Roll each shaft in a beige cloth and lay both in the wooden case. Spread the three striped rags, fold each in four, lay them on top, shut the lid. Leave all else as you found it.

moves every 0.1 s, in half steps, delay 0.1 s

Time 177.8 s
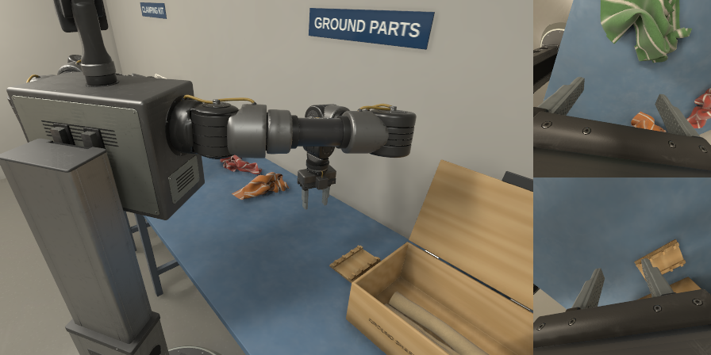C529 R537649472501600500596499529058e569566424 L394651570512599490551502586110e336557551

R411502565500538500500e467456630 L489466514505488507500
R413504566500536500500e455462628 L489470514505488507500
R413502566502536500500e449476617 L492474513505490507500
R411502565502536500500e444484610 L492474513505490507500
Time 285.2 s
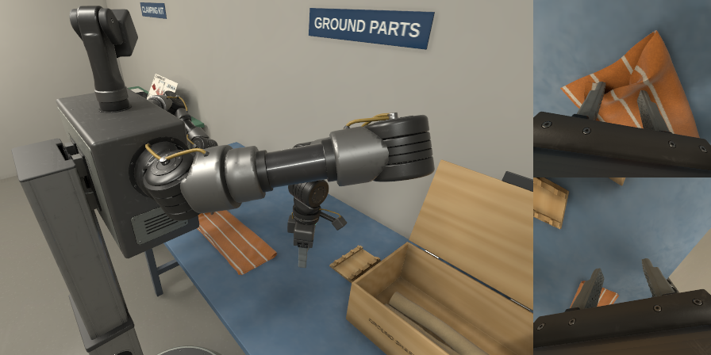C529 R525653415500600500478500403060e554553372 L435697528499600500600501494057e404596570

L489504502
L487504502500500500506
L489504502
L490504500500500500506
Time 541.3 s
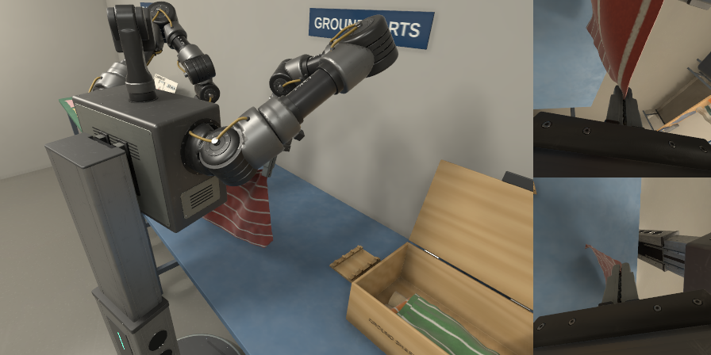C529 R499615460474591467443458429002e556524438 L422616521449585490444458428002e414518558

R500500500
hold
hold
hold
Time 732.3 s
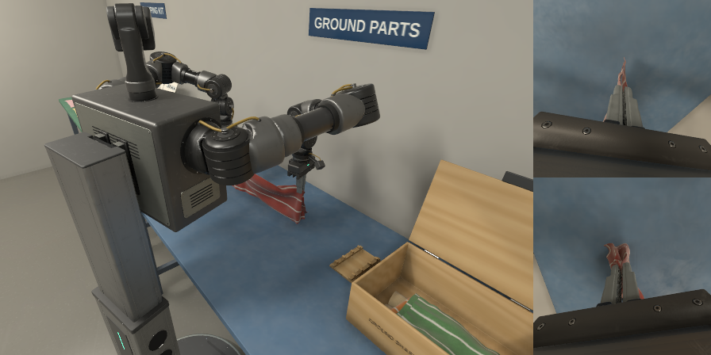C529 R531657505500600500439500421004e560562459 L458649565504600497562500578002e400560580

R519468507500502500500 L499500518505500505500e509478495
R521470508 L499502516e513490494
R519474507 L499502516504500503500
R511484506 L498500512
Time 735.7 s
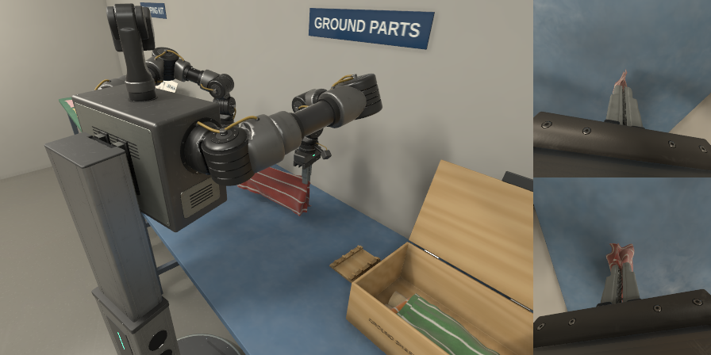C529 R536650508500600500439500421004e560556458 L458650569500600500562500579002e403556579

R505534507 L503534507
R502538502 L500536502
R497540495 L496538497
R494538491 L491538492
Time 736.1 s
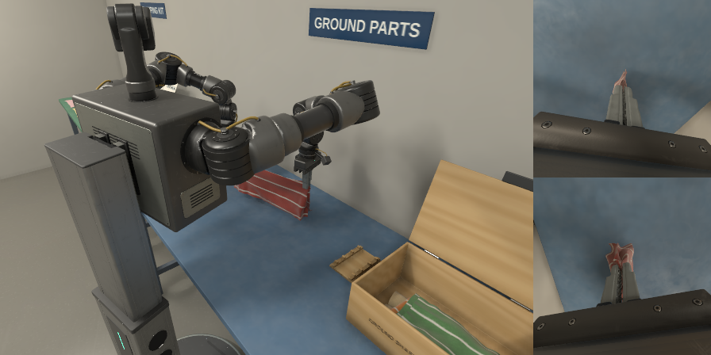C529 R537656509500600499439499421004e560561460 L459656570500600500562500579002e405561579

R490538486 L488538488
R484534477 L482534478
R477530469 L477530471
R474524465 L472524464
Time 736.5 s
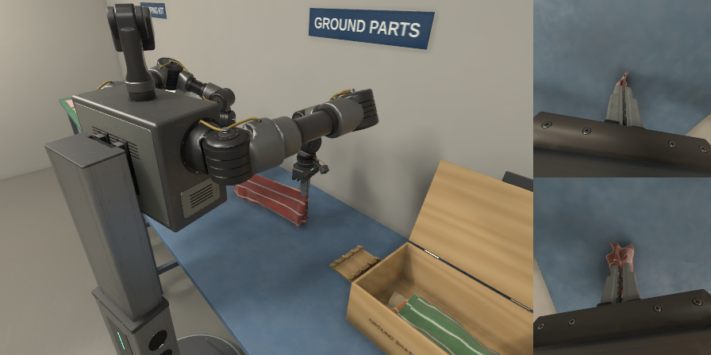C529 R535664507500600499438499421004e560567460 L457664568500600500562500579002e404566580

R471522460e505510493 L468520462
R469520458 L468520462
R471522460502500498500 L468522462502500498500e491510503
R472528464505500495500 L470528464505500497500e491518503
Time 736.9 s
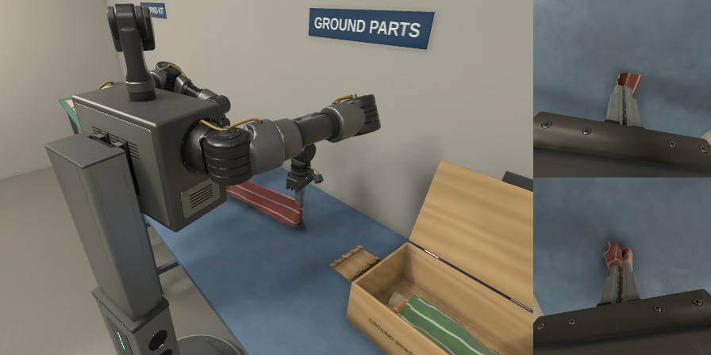C529 R529668499500600500438500421004e562569458 L451668561500600500562500579002e402570580

R474534465507500493500 L472532464507500495500e493524503
R474536465507500493500 L474536465507500493500
R476534465507500493500 L473534467509500494500
R474538465507500493500 L471538466509500494500
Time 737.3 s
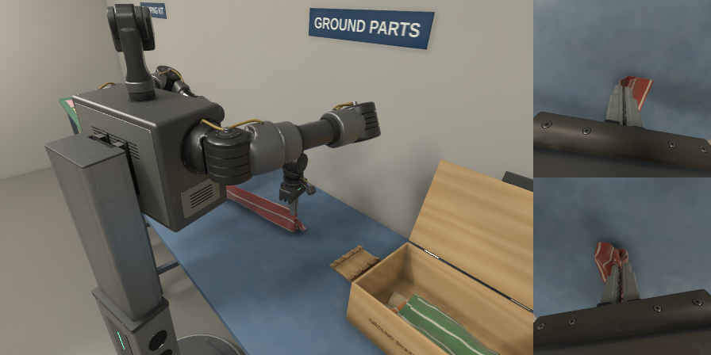C529 R524674493504600504439506421004e562574457 L446674554504600504562494579002e400574581

R475536467509500494500 L473538469509500494500
R475536467509500494500 L473538469509500494500
R475536467507500493500 L473536467509500494500
R474538465507500493500 L473536467509500494500
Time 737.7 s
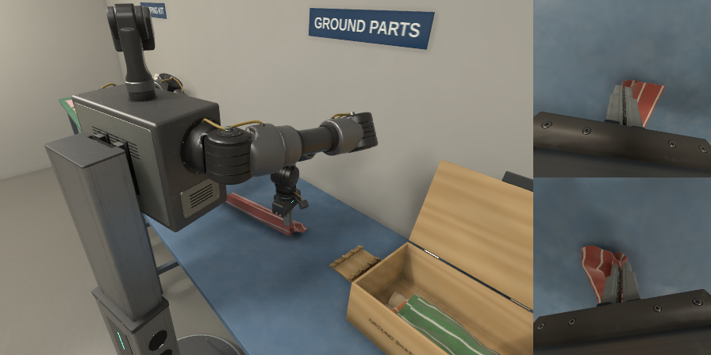C529 R518682486508599510439513422004e561582458 L441682547508599510561487578002e401582580

R473536467507500493500 L475536469509500494500
R477532469507500493500 L475534471507500495500
R481528472507500495500 L478528474507500497500e516534491
R482524474505500495500 L480524476505500497500e516526491
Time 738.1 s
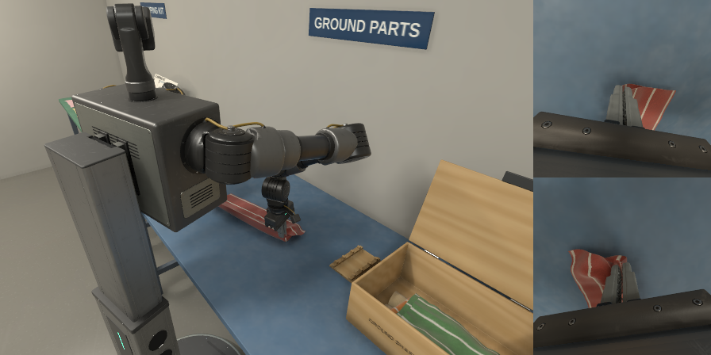C529 R513689480512598515440520423004e558591460 L436689541513598516560480577002e402591579

R482524474505500497500 L482522476505500497500e514530488
R482522476505500497500 L480522476505500497500e512532488
R483518479505500497500 L482518478505500497500
R485516479503500496500 L483516481
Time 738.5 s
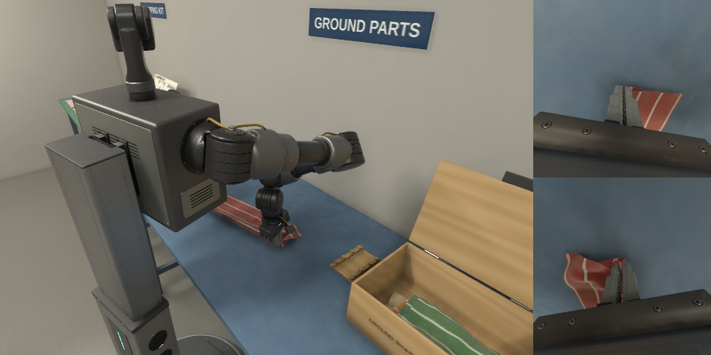C529 R510694475515597519440524424004e555598462 L432693536515597519560476576002e405597576

R485512481e478516520 L485512483502500498500
R487510481 L487510483
R487508481 L487506483
R493508484 L490504488
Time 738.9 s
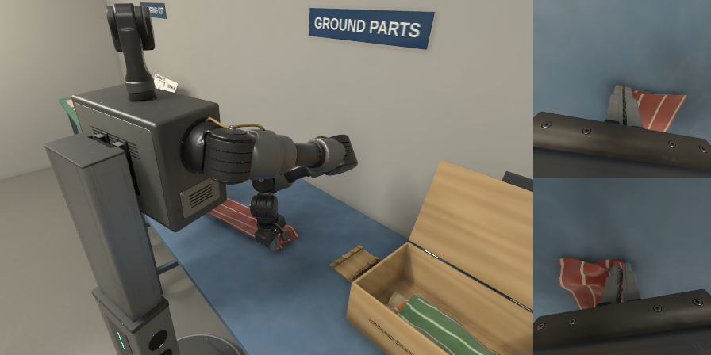C529 R506696472516596521441526424005e551601465 L429696532517596520560474576002e407601574

hold
hold
hold
hold
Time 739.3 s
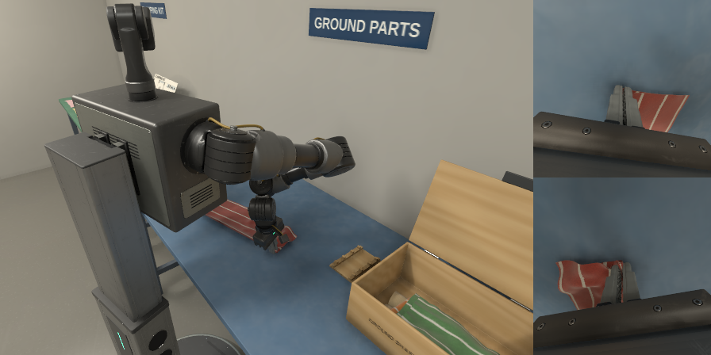C529 R506697470516597520440526424005e550603466 L428697531517597520560474576002e408603574

R498500498496500501507
R495502493493500505517
R494502489488500508500
R494502489486500512526
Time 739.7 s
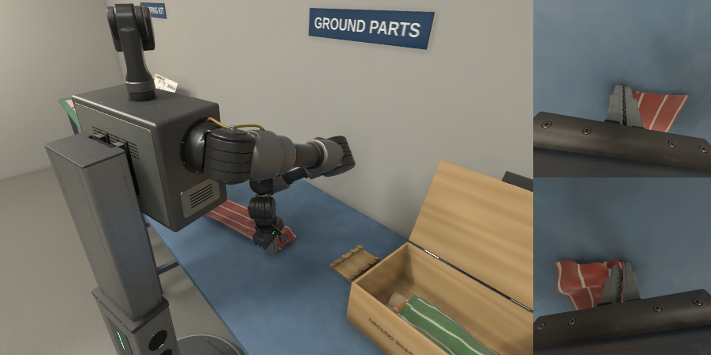C529 R505697469515597518440524423006e550602465 L428697531517597520560474576002e408603574

R494498491484500511500
R492498490483500513510
R490494490486500512500
R492492490488500510503
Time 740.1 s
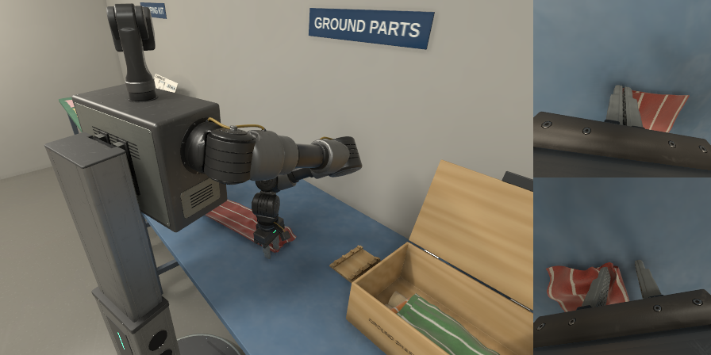C529 R504697467507599508439511422042e554601461 L428697531516597520560474576002e408603574

R495484493493500507500
R502474500497500504506
R507466505
R514462513500500500508
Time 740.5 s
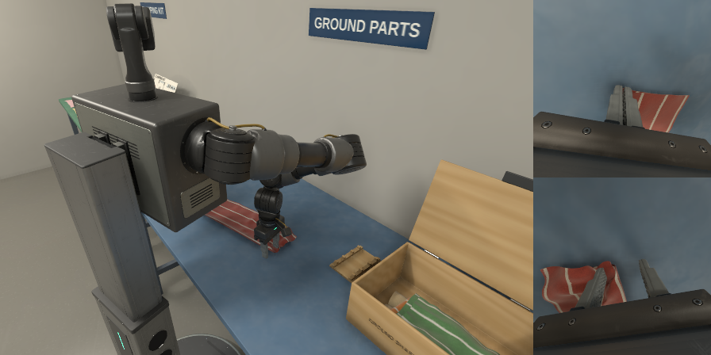C529 R503694466502600502438503421051e557597460 L428697531516597520560474576002e408603574

R526464523498500502500
R537468533498500502507
R542476538498500502500e519456483
R540480536496500501504
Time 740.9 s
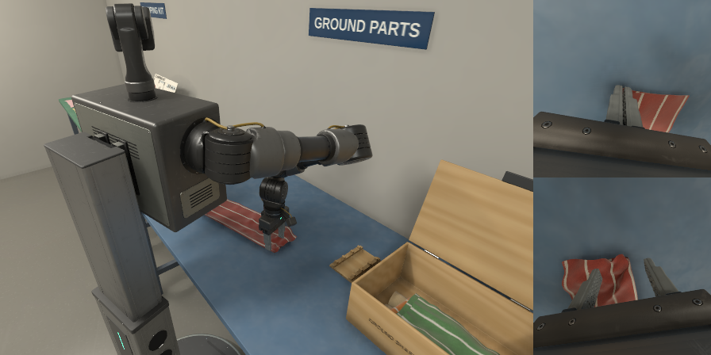C529 R507687470501600502438502421066e560589458 L428697531516597520560474576002e408603574

R531484530
R522488522498500502500
R512494512
hold
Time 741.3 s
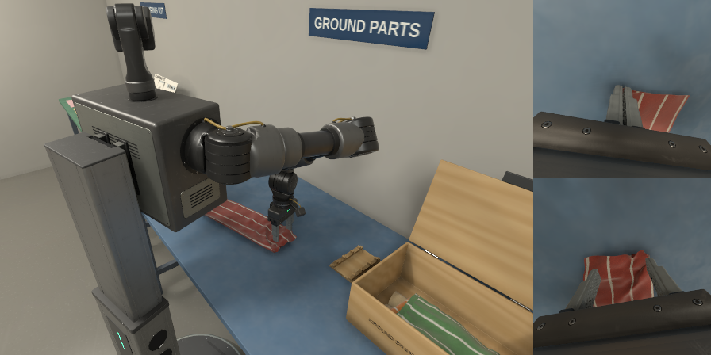C529 R514683476500600500438500421070e562584456 L428697531516597520560474576002e408603574

hold
R500500500
hold
R498506502500500500504
R496516501
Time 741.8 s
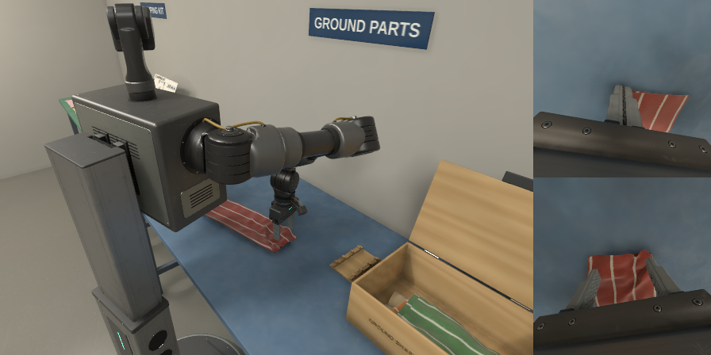C529 R515683477500600499438500421070e562583456 L428697531516597520560474576002e408603574

R493530503500500500512
R491540503
R491540505
R493534503
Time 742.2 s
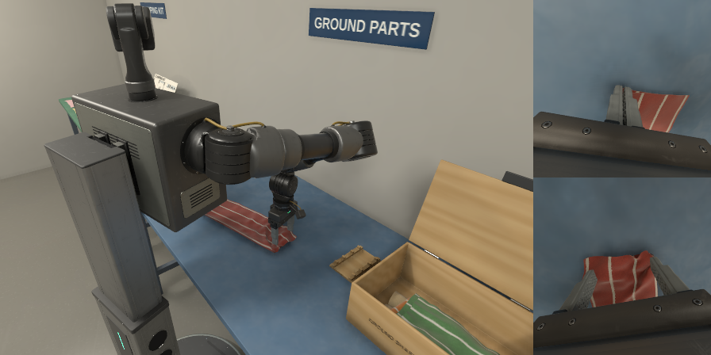C529 R514688477500600499439500421082e561588456 L428697531516597520560474576002e408603574

R495530503
R496528501
R498524502500500500503
R498518502
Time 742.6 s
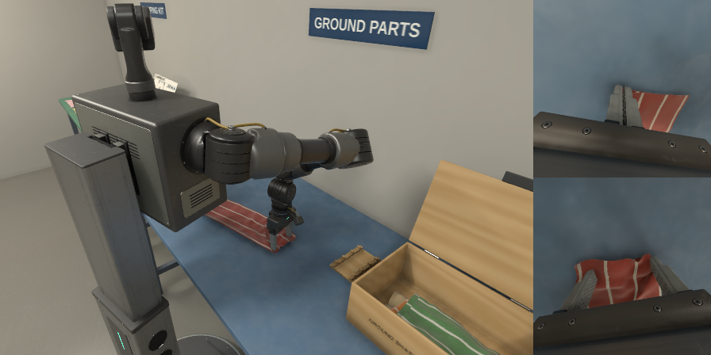C529 R512695478500600499438500421082e560593457 L428697531516597520560474576002e408603574

R500512502
R500508500502500500497
R504508499502500500504
R509508497
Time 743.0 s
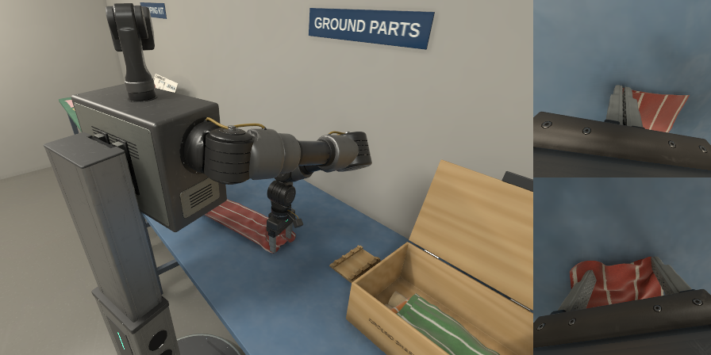C529 R512697478500600499438499421085e559595457 L428697531516597520560474576002e408603574

R514508499500500498512
R517508495
R519506495500500498505
R519506493
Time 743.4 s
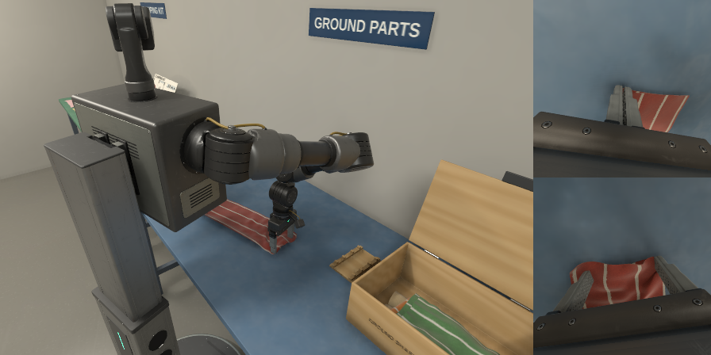C529 R514697478499600500438499421094e560595455 L428697531516597520560474576002e408603574

R519506495500500498505
R519506495e505494495
R519506495500500498505
R519504495
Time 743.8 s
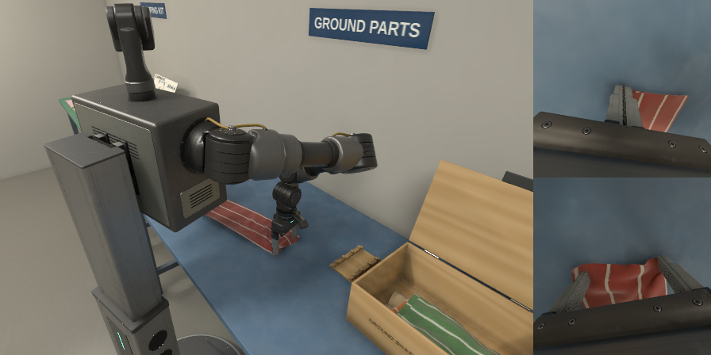C529 R516697477499600500438499421104e562594453 L428697531517597520560474576002e408603574

R515498495
R509488497
R504478499
R500470500
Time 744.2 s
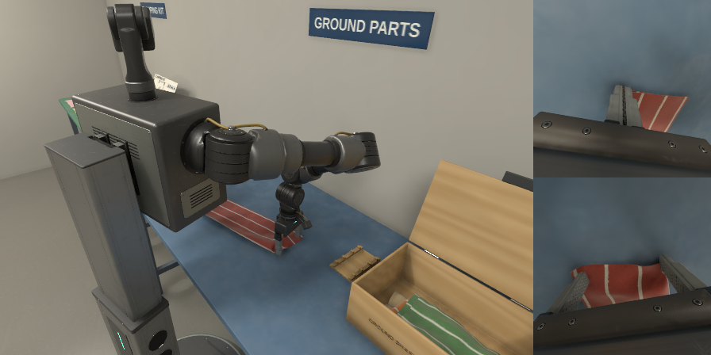C529 R519697477500600500438500421109e563593451 L428697531516597520560474576002e408603574

R500466500
R500466502
R501466504500500500491
R501464508
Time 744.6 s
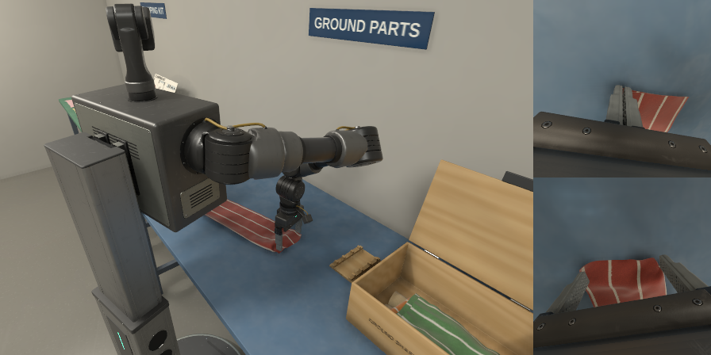C529 R519690477500600500438500421109e564588451 L428697531516597520560474576002e408603574

R500464510500500500486
R501466508
R499476506
hold
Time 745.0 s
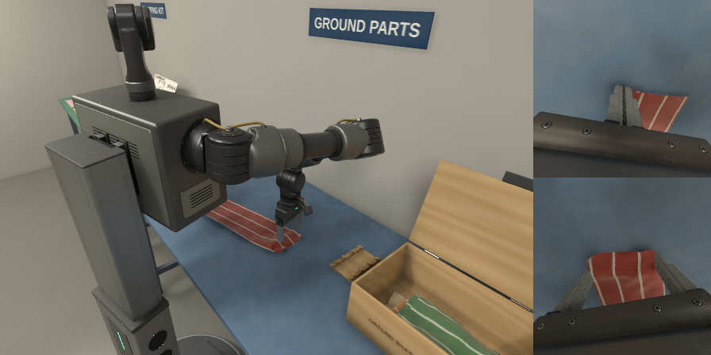C529 R519683478500600500438500421095e565583452 L428697531516597520560474576002e408603574

hold
hold
hold
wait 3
R497498508500490500500 L496500497497500504510
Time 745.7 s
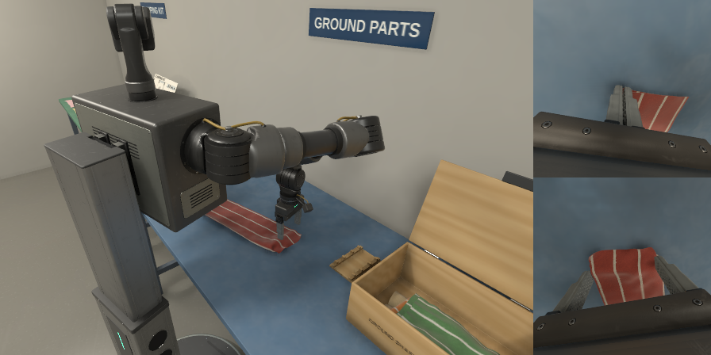C529 R519682479500600500438500421095e564582452 L428697531516597520560474576002e408603574

R493496515500480500497 L495502493493500505520
R492494521500474500500e488484524 L494502491488500508500
R490492521500472500500e488486524 L492500490486500512521e470498511
R492492521500472500500 L489498492485500514500e474494512
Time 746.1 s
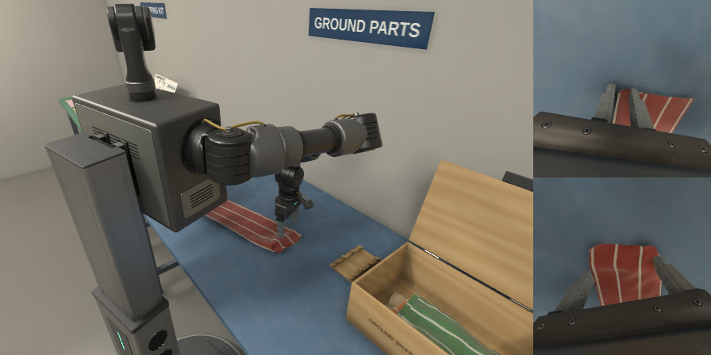C529 R518681482500600500449500414092e563580455 L427697530512598515561480577029e406602574

R491494519500472500500 L490498490484500511510
R493494519500472500500 L494496489486500510500
R493492519500472500500 L494490489488500510500
R493492519500472500500 L497480493493500507500
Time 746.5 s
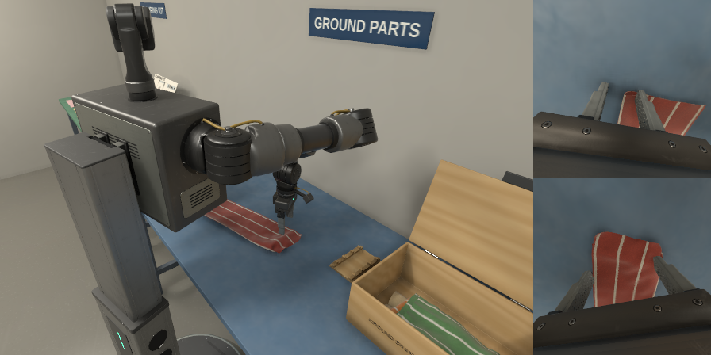C529 R517680486500600500467500406092e561579459 L425696528504600505562493578042e402601576

R493494519500472500497 L500468498495502503505
R493494519500472500500 L506460499500506500500
R492494521500472500500 L513460498502512500503
R492494521500472500500 L519468497502522500500
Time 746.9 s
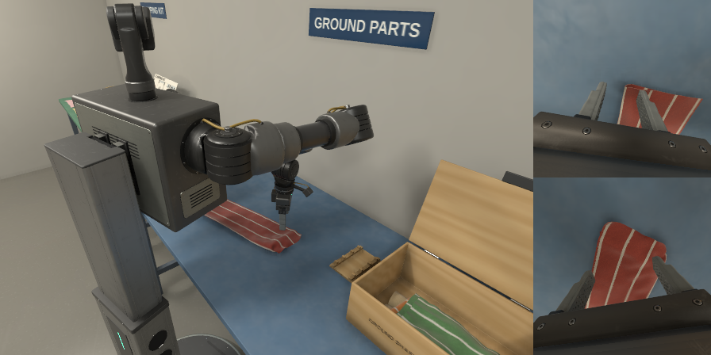C529 R515678490500600500486500401089e559577462 L426690527503600503564496577051e403596577

R493496519500472500500 L521476496504532501503
R488496520500472500500 L521482494504538501500
R486496522500474502500 L522484492504538501503
R485498526500474502497 L523484494504538501500
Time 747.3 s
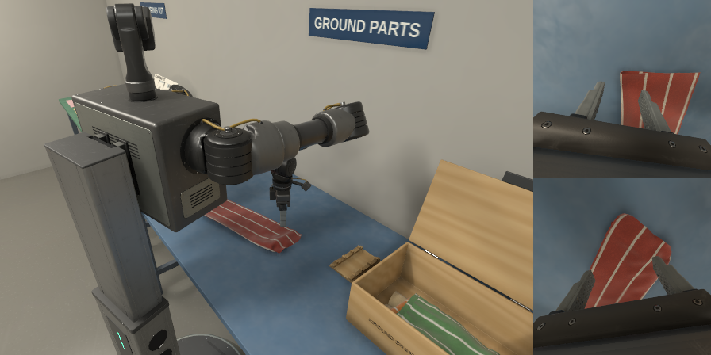C529 R513678494500600499506499400089e557576465 L430685526503600505579495561057e410591576

R485500526499472504500 L526484492504540499503e539478489
R485502528499472504500 L526484492504540499500e537478488
R485502528497472504500 L526484492504538501503e535482486
R485502528498472502500 L526484490504538501500
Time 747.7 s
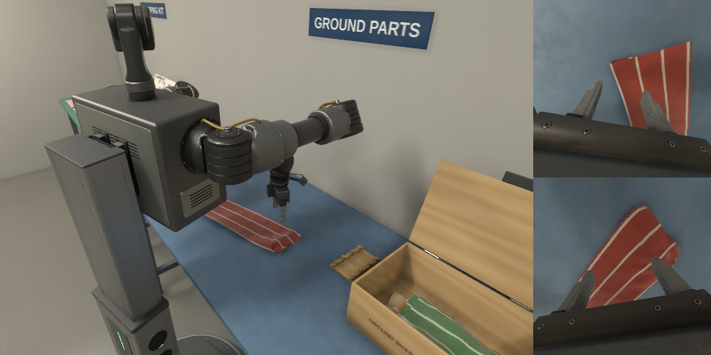C529 R510678499498600498524499403086e554576469 L435682525505600507593493537063e417587574

R483502527499472504500 L526486490504538501503
R483502527499472504500e480496521 L527490486506538499500
R483502527499474504497e477494524 L532492481508538499503e556486471
R483502527497474504500 L535494474508538499500e568482461
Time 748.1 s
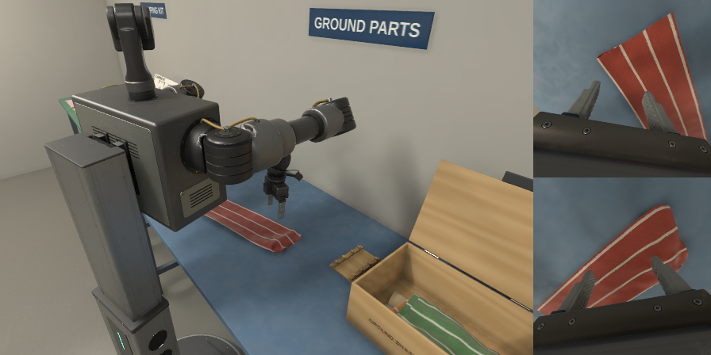C529 R507678505496600497543499410086e550576473 L440679522506599508599493512069e424585571

R483502527497472504496 L538496470510538502500e577480453
R485502528499472504500 L536500468510538502500e575486446
R483502527499472504500 L537502466510538502505e569492445
R483504525499472504500 L535504466510538502500e565492443
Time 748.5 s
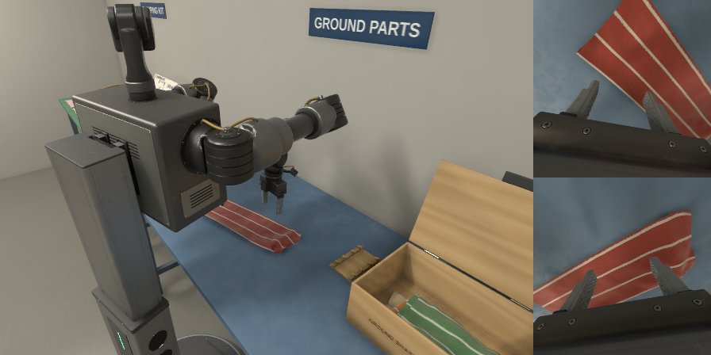C529 R504679510494600494559499419082e544575479 L447679517509599513599494485073e438582562

R481502527497472504500 L537502466510538500503e566482437
R483504525497474504500 L537502466510538500500e560486440
R483504525500478502500 L537502466510536500503e551494444
R480508523500482502500 L537504466510538502500e542500447
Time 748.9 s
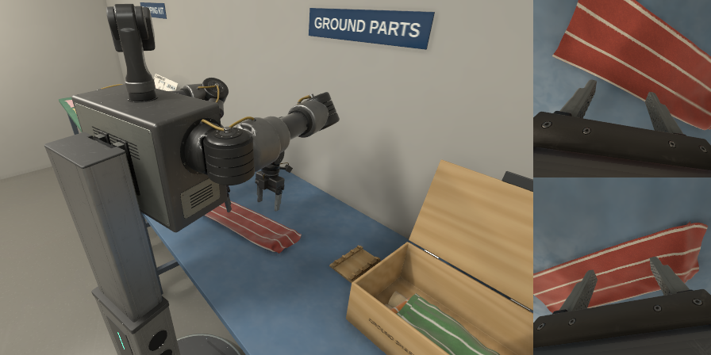C529 R500679515493599491573499432082e539575483 L455679510512598517591496459080e450580550

R478510522500486502500 L536504468510536502500
R476510520 L534506468508528501500
R476514518500496500500 L532510467504518499500
R474514518 L534514468502510498500
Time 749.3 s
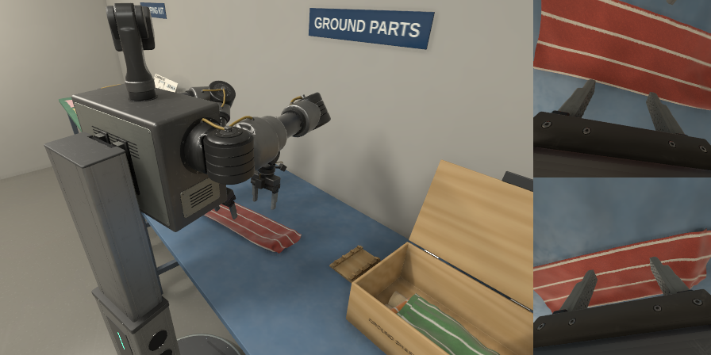C529 R496681520493599490578500438082e533576487 L462681503515597520580500440079e458580540

R475514516 L534516469
R477514514 L529518473
R479512513 L525516476
R488508508 L515508484
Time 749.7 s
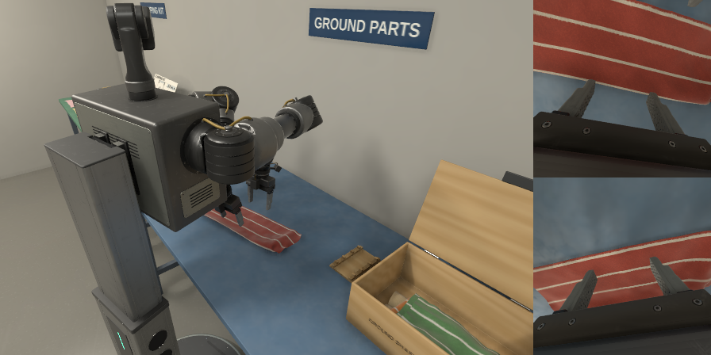C529 R491684523493599490579500438082e528579490 L468684497516597520578500438079e462583534

hold
R500500500 L500500500
hold
hold
